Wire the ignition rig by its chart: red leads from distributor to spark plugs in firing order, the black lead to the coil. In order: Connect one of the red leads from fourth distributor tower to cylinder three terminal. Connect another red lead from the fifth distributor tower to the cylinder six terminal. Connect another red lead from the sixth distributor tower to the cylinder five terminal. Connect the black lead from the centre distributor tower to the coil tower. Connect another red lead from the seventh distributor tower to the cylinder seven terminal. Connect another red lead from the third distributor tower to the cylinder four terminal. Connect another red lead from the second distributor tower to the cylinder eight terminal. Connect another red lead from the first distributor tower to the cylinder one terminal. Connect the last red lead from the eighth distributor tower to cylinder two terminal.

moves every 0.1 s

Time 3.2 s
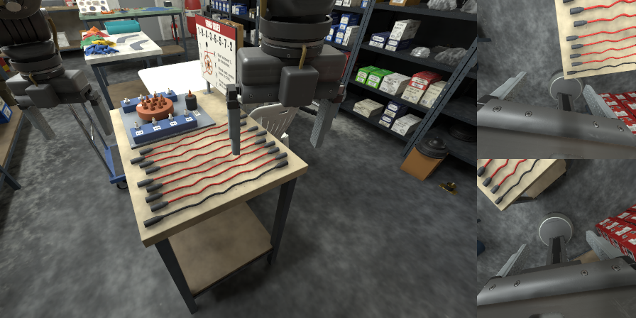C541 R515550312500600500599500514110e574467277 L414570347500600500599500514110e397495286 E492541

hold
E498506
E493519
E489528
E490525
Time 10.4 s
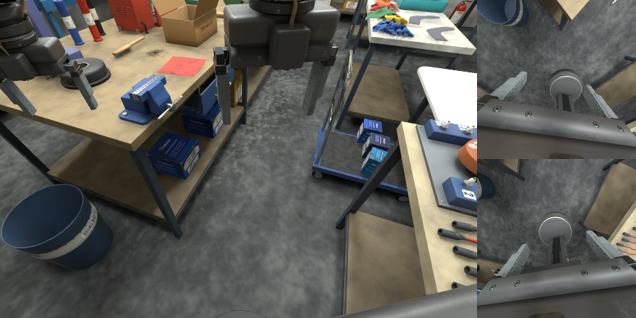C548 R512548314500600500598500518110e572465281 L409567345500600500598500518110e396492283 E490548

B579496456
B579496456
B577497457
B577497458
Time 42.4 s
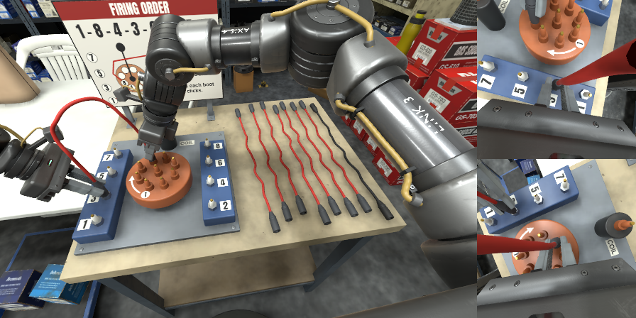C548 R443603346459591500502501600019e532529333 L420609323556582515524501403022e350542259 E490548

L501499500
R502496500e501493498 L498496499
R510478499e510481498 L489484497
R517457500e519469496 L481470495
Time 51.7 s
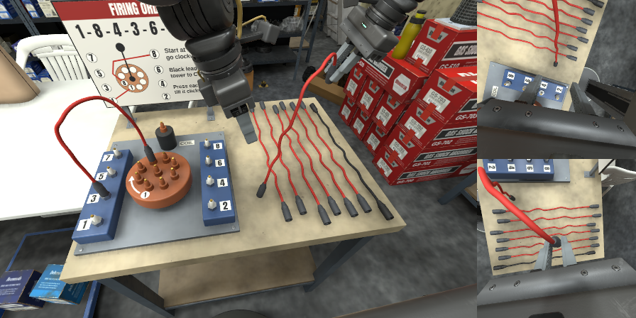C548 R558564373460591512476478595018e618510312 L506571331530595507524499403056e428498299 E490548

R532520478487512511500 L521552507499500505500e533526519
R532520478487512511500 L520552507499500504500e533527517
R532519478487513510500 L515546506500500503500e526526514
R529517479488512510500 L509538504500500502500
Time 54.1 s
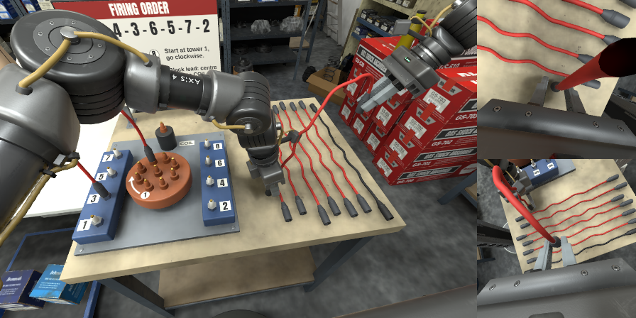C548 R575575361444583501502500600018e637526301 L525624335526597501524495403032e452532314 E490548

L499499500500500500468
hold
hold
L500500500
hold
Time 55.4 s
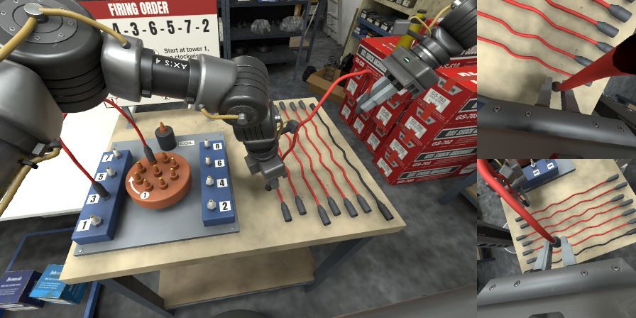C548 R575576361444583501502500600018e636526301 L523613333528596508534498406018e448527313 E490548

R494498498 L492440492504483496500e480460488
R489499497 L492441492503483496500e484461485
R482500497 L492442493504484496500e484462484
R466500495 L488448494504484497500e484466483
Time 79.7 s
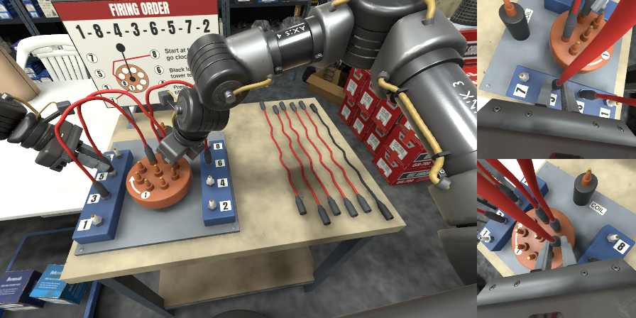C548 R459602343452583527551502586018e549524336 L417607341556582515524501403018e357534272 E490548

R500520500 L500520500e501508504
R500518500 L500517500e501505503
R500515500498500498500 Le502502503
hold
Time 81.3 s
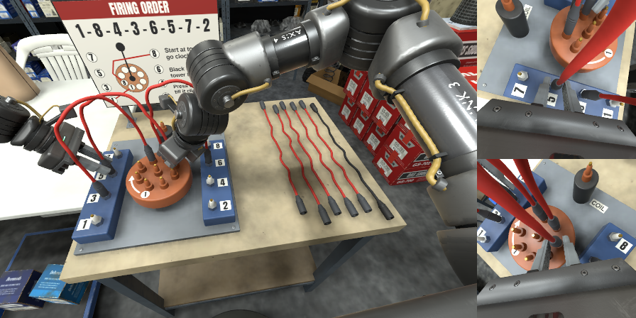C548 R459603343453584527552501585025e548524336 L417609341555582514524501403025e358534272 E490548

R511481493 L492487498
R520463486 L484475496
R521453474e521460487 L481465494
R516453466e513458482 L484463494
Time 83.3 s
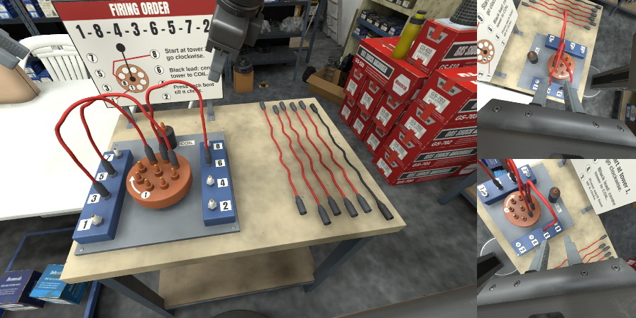C548 R491549351470590532512470595030e572486313 L415537338555582514524501403036e372497264 E490548

R533517532509486487500e509505503 L537490495499501503500e509492502
R532517533509486487500e509505503 L539496495499500502500e506496503
R531517533509486487500e509505504 L540499495499500502500
R531517532509486487500e509506504 L540501494499500502500
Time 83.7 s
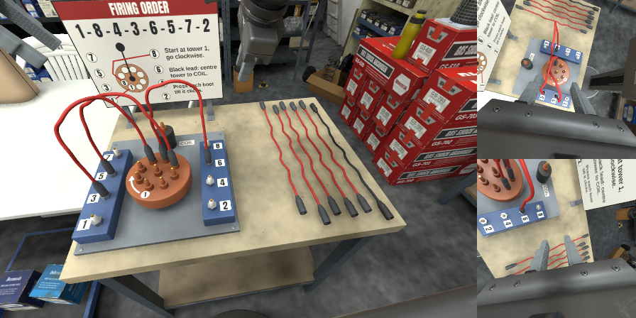C548 R504556364479590538488459590030e576488315 L430536336552585513524501403056e375495265 E490548

R532517531509486488500e510506505 L540500494499500502500
R533519531510486487500 L541500494500500502500
R532520531510486487500 L541500495500500502500
R532520530509486487500 L540500494499500502500
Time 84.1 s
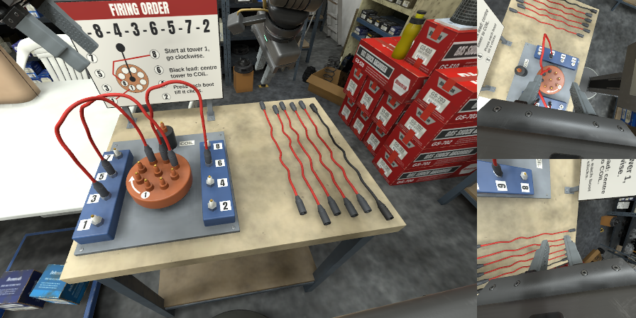C548 R516564377486588546463452580030e579491317 L446536334549586513524501403056e379494270 E490548

R532520530509486488500 L539500494499500502500
R532522529509486488500 L540500494499501502500
R533523528509486487500 L541500495499500502500
R532524527509486487500e518522511 L541499495499500502500
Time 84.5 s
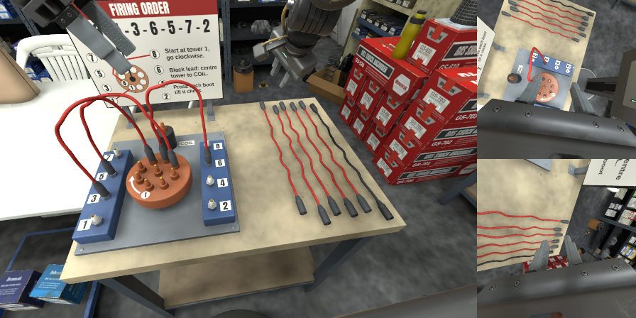C548 R529573388491584554441452565030e585497320 L462536332546588511524500403056e387492275 E490548

R532524527509486487500e524531514 L540500494500500502500
R532525527509486488500e526533513 L539500494500500502500
R532525528509486487500e527535511 L540500494499500502500
R531525527510486487500 L540499495499500502500
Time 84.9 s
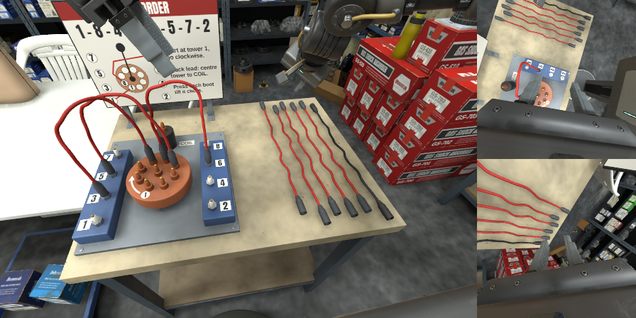C548 R541582399494578562422457546030e595509325 L477536329543589511524500403056e397489280 E490548

R531525527509486487500 L540500495499500502500e533490508
R532525527509486488500e526531503 L540500494499500502500
R531524527509486488500e527533502 L540500493500500503500
R532525526510486487500e528536500 L538499494500500502500
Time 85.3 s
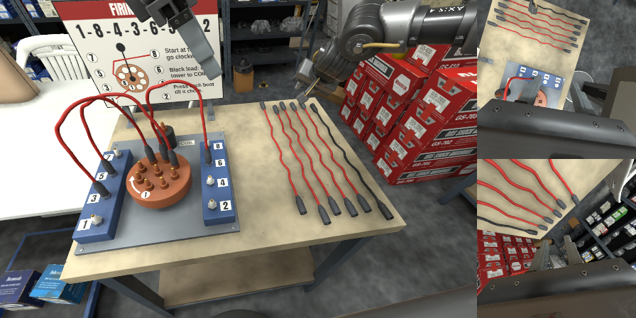C548 R554592410494571570409468525030e604521327 L493536327540591510524500403056e411485283 E490548

R531524526510485487500e526534498 L525500497
R531525526509485487500 L510500499
R529524527509486488500e521532496
R528524527509486488500e518532496
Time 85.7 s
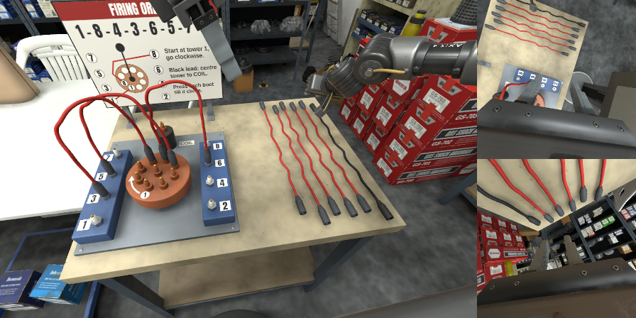C548 R566602421492563577402483503030e613534326 L498536327540591510524500403056e417484284 E490548

R530524526509486488500e516532496
R530524526509486488500e512531497
R522525525508489490500e503529502
R511523522505492494500
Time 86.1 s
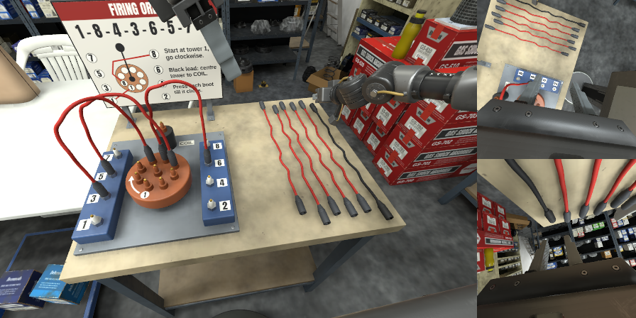C548 R576612431488556582401498486030e617546325 L498536327540591510524500403056e416484284 E490548

R501514514
R499505506501498499500
hold
hold
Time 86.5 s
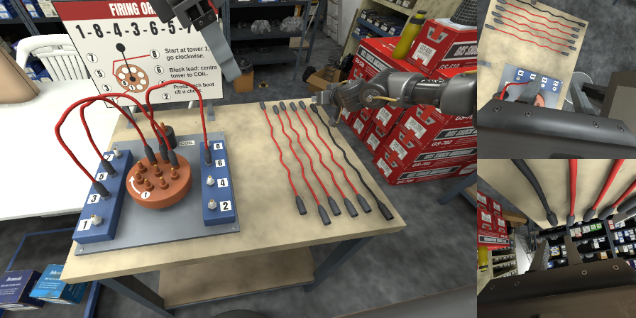C548 R577615434486556582401500483030e615549327 L498536327540591510524500403056e416484285 E490548

hold
hold
hold
L499500500
hold
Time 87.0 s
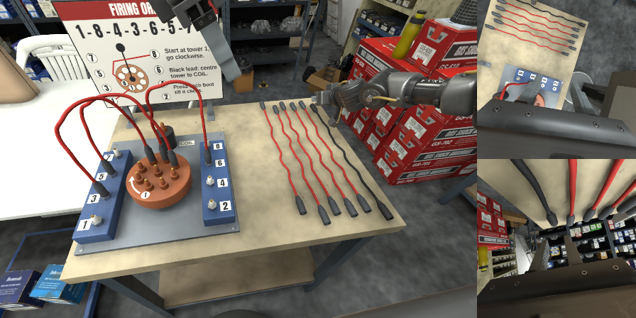C548 R577615434486556582401500483030e615549327 L498536327540591510524500403056e416484285 E490548

hold
R499514505500500500494
R498526509
R498531508
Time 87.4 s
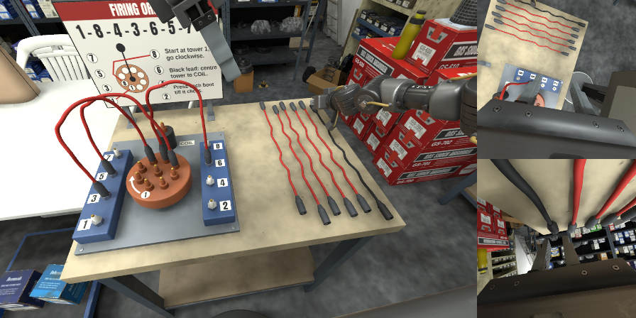C548 R576621436486556582401500483024e613553329 L498536327540591510524500403056e416484285 E490548

R499522504
R500514500
R500507499 L500499499
R500503499
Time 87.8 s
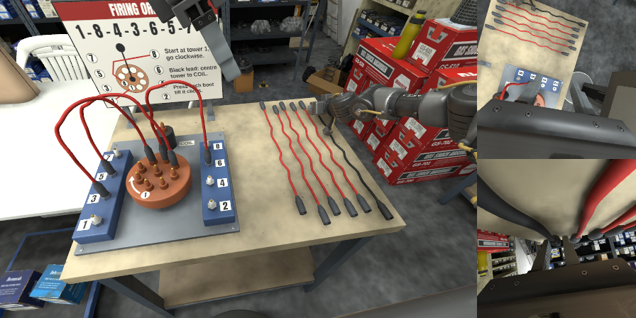C548 R576627436486556582401500483024e611557330 L498536327540591510524500403056e416484285 E490548

hold
hold
R501499500500500500476
R501499500
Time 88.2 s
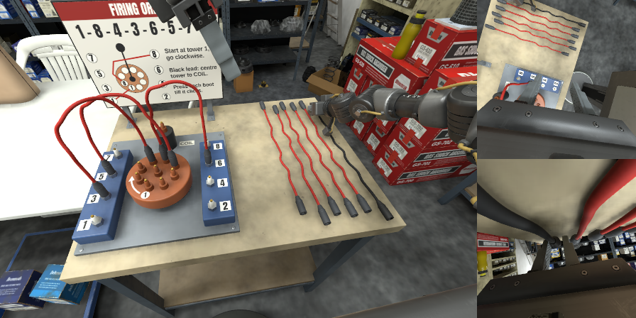C548 R576627436486556582401500483019e611557330 L498536327540591510524500403056e416484285 E490548

hold
hold
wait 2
R500477494499502500500
R501454489497503500500
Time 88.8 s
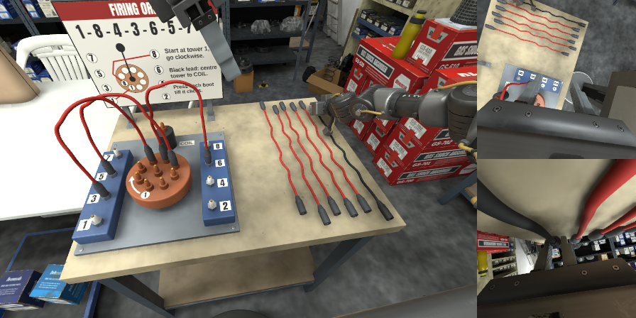C548 R576625435487556582401500484018e612556329 L498536327540591510524500403056e416484284 E490548

R501437486497504501500e515456489
R500438484497504501500
R499439483496504500500
R499440482495505500500
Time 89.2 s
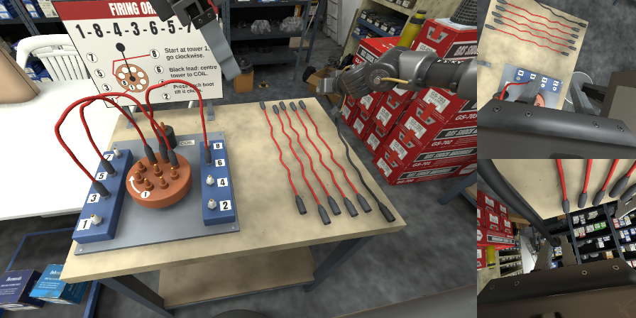C548 R577601430491559580401498489018e617540325 L498536327540591510524500403056e416484285 E490548

R498441480495505500500
R496441478495506501500
R496442477495506501500e495462491
R495441477495507500500e491460491
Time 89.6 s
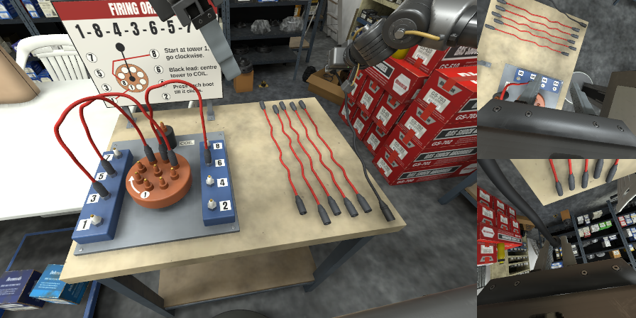C548 R576578421496564577400497497018e618526320 L498536327540591510524500403056e416484284 E490548

R495441477495507500500e488461491
R494442476495507500500e486462491
R494443476494507501500e482462491
R492443475493508501500e477460491
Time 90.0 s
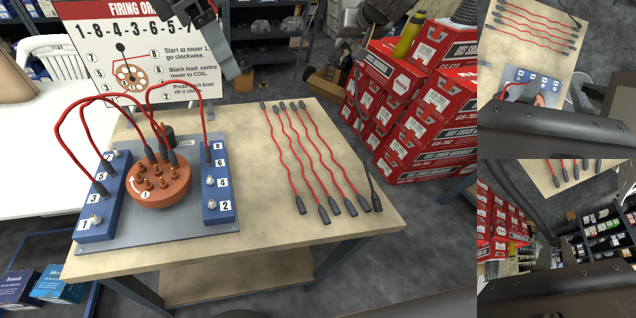C548 R574556412502568573400497506018e613512317 L498536327540591510524500403056e416484284 E490548

R487444474492509501500e468455490
R482446473491511500500e456448486
R477450472490513501500e443445484
R473455470489516501500e433448482
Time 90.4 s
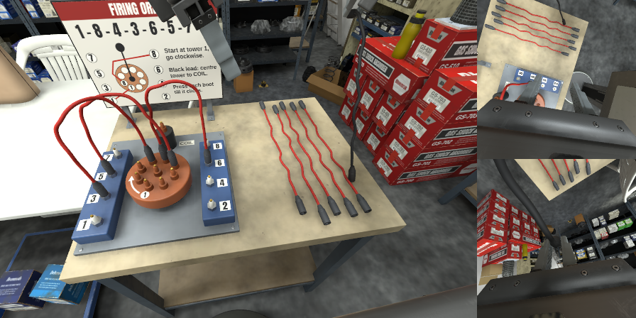C548 R568536402511576564402497520018e598493312 L498536327540591510524500403056e416484284 E490548

R471467470488517502500e432459485
R473481470487517503500e437471489
R477500471487517505500e451484493
R482515472487517506500e465491495
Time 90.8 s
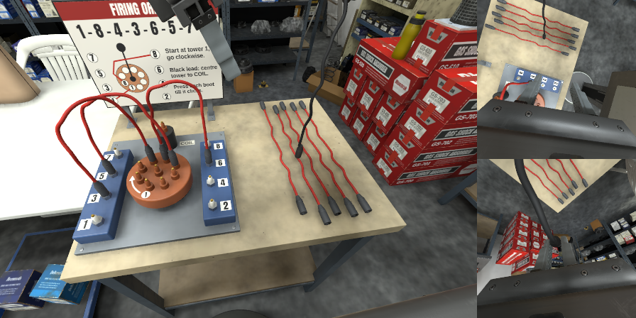C548 R558527390520586547410498543018e575480307 L498536327540591510524500403056e417484285 E490548

R486528472487516507500e480497498
R489536472488516507500e492500501
R490539473488516508500e501502502
R493539475488516509500e508505506
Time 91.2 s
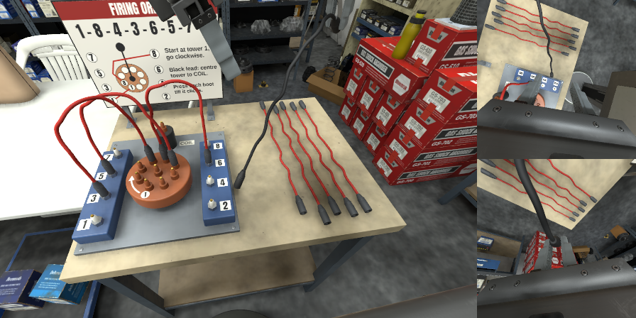C548 R553540379520594528422499562018e570480306 L498536327540591510524500403056e416484284 E490548

R498534480489515512500e519509509
R505530485491515513500
R511524489492515514500
R515520492493514515500 L502503500500500501500
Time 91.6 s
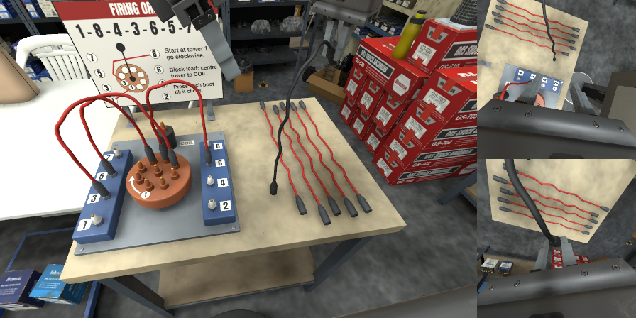C548 R554552373508599512437496577018e580484310 L498536327540591510524500403056e416484284 E490548

R516517494494514515500 L508521501499500502500
R516517494494514515500 L516541503499500504500
R516518495494514515500 L521553505499501505500
R517518496494514515500 L522554506499500505500
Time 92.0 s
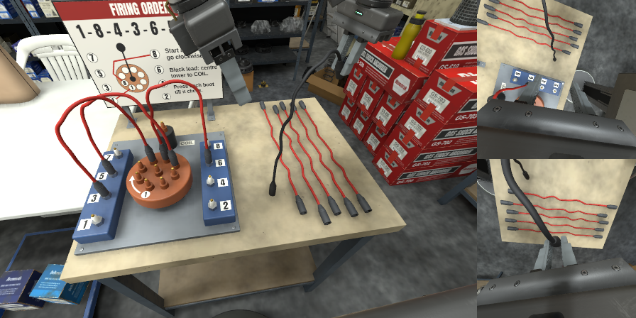C548 R560559371489599504454491589018e597492312 L503549328536593509524500403056e422489291 E490548

R517518495494514515500 L522554504499500504500
R516516495494514515500 L521554503499500504500e527523522
R516516495494514515500 L520553503499500504500e529523519
R515516495494514515500 L521553504499500504500e531524518
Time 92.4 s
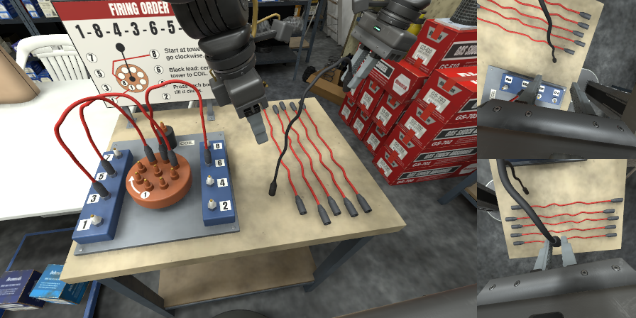C548 R566566369470595500474492596018e613502310 L511570330530595507524500403056e432498300 E490548

R516516496494514515500 L521554505499500504500
R516515496494514515500 L520552505499500504500
R516516496493514515500 L515548503500500504500
R515514496494513514500 L510539502
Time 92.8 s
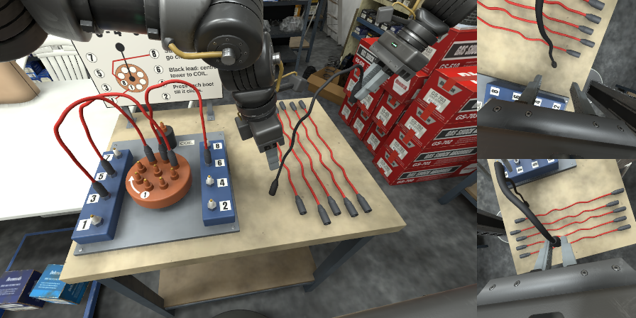C548 R573573367451587500495497600018e627515306 L519591332525597505524499403056e444509306 E490548

R510509497496509510500 L505523500500500501500
L501509500
hold
hold
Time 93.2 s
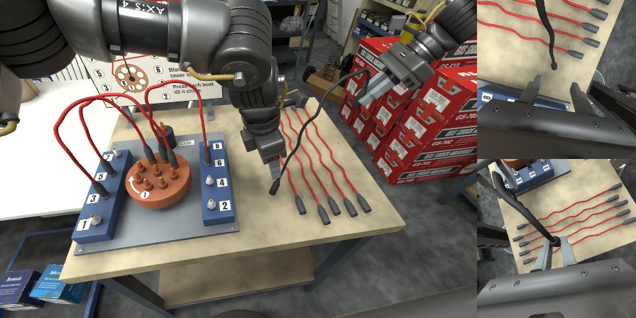C548 R575575367444583501503501600018e632520304 L520597332524597505524500403056e446513308 E490548

R499499500
L500500500
hold
L501500499
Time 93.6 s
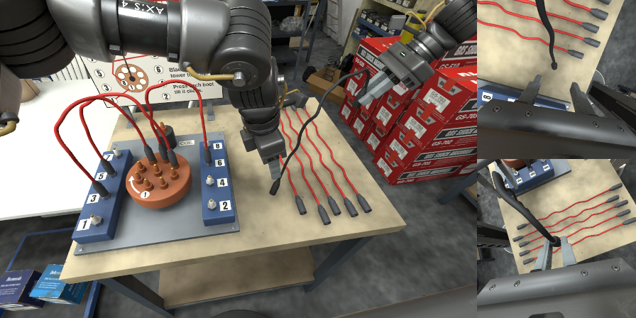C548 R575575367444583501503501600018e632520304 L520597332524597505524500403056e446513308 E490548

R500499500
hold
hold
hold
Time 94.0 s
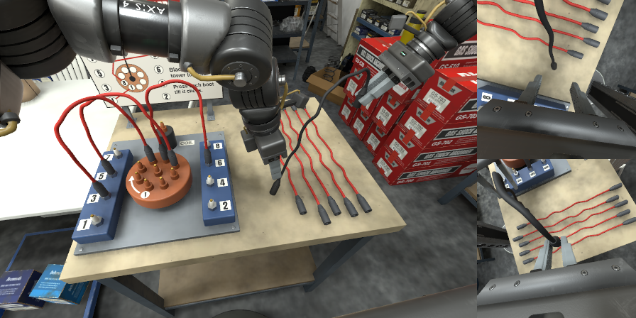C548 R576575367444583501503501600018e632520304 L520597332524597505524500403056e446513308 E490548

L503518504497500497484
L506536508495499494478e498530513
L508548510493499493500
L509546509494499494480
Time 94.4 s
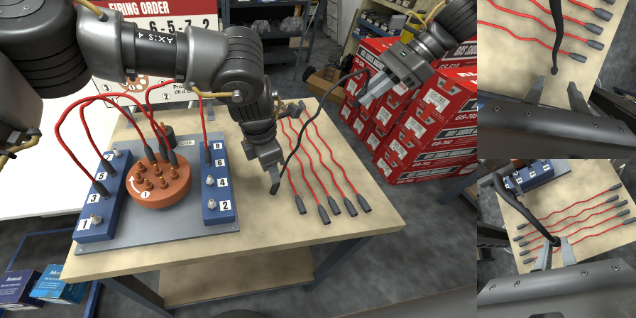C548 R576575367444583501503501600018e633520304 L523608334529596500524493403038e446523312 E490548

L511542504496500496500
L511534500
L508523498
L505513499
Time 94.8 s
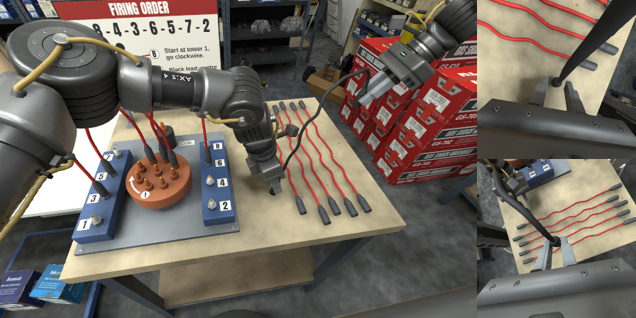C548 R576575367444583501503501600018e632520304 L526623335533594496524488404032e449535315 E490548

L501505500
hold
hold
L500500500500500500468
